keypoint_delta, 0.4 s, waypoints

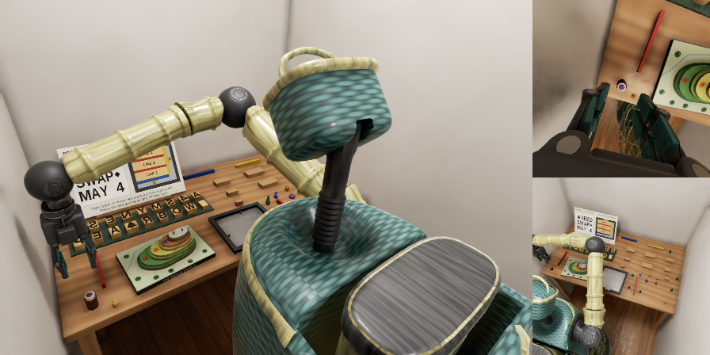R -440 576 560, 0 100 0, 81 0 58, 48. Base. Camera 740, 2 49 87, 100 -5 0

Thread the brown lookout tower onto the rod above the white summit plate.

R500591500497501496503501502 B500500500
